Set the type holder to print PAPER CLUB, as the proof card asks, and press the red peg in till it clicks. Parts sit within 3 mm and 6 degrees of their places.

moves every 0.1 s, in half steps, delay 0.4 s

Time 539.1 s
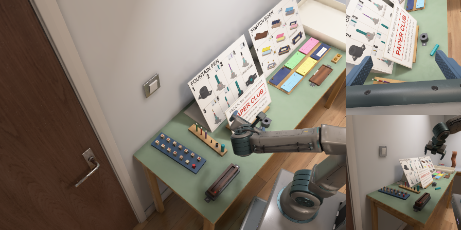C554 R552768429526560576582528451110e617703363

hold
B495500500
B484500500
B468500500
B453500500
B444500500
B441500500
B444500500
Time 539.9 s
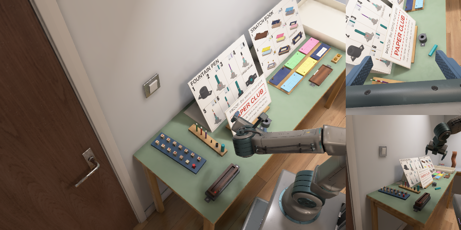C554 R554768428526560576582528450110e619703362

B453500500
B467500500
B484500500
hold
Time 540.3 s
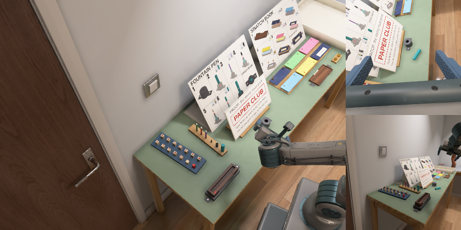C554 R575768417526560576582528450110e637703352

hold
hold
hold
hold
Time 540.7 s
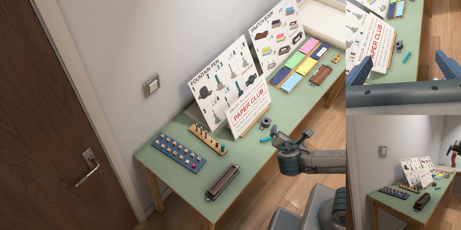C554 R585768411525559576582528451110e650703345

hold
R482508503499494498460
R460520507497484499460
R427538516494472496460
R403550522493462494460
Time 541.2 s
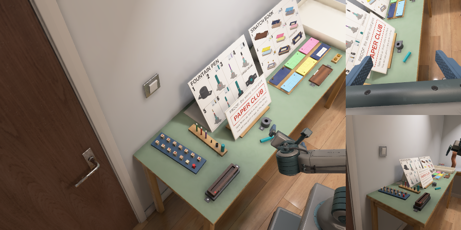C554 R585768411526560576582528451110e650703345

R380560524493454494460
R370562526493450494484
R368564525493450492500
R369566527494448491500
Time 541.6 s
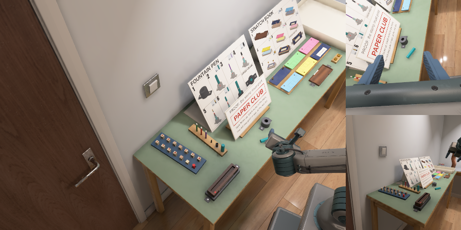C554 R577771413519561577587526459069e645702348

R368566525494448491500
R370564526494448491500
R370564526496448491500
R370564526498448490500
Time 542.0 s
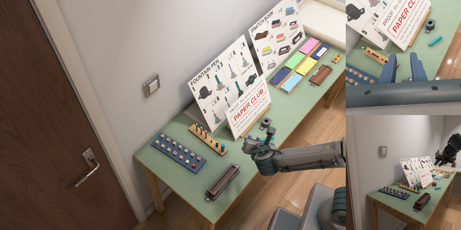C554 R552784418497564577597519487023e628701355

R370564524498448490500
R370562524499450492500
R370562526501450491500
R372562525501450491500
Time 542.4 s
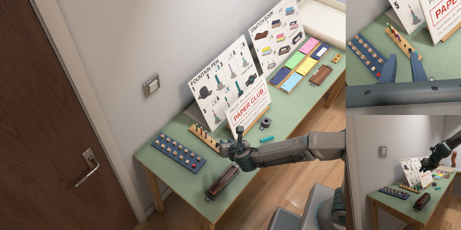C554 R526797424476568569597513521023e609705364

R379560525503452490500
R390552522503456492500
R414538517503466497500
R442526512502476499500
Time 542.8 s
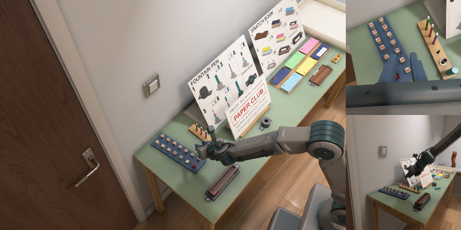C554 R500811429459571557585506553023e591714375

R471512507
R488502503500496500500
hold
R500498500
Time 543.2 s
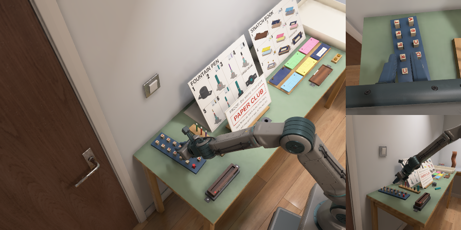C554 R478822433448573545566501575023e578727387

R499502503
R490512508500498500500
R481526516
R470542527
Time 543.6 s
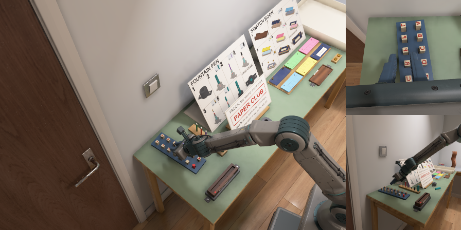C554 R475823434447573542562500579023e577730390

R463550532
R462552535
R467548530
R480542519
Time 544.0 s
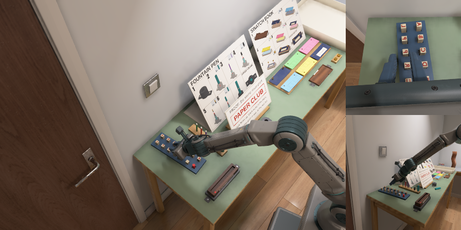C554 R473826436446573542561500579023e575733392

R492534507
R498522501
R500512500
R500504500
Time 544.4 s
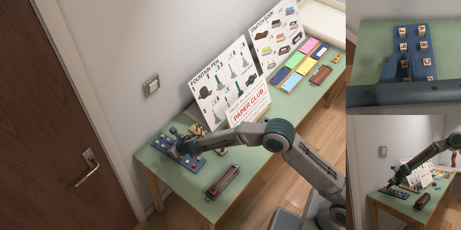C554 R466836442446574541561500579023e568744397

hold
hold
R500500500500500500477
hold
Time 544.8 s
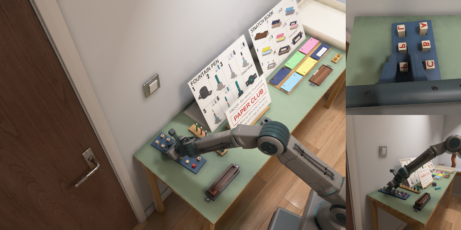C554 R465841443446573542561500579023e565748397

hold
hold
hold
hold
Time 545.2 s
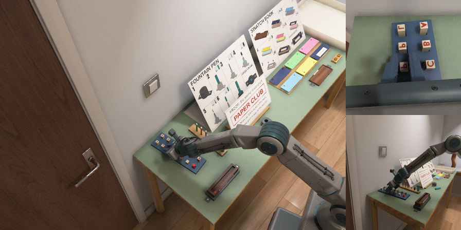C554 R465841443446573542561500579013e565748397

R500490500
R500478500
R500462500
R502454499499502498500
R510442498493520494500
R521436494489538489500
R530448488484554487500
